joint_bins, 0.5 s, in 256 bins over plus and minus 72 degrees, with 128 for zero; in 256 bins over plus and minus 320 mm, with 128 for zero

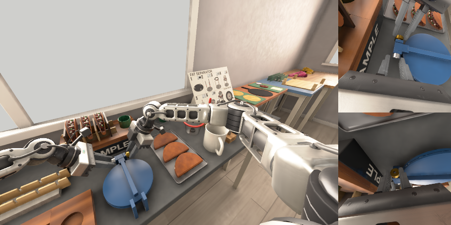R joints 74 43 -81 92 -88 62 131, 506 -109 45, 14 48 -87, -98 -3 -18, 24. L joints 84 25 -103 78 -54 41 -57, 508 -24 38, 2 -70 -71, -100 -3 0, 26. Torso joints 406. Base. Head -32 30. Camera 115 -48 444, 73 -46 -50, -54 -84 0

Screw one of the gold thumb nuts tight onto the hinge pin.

125 134 127 141 110 115 136 33 134 132 118 146 106 102 136 33 128 128 128 128 128 128
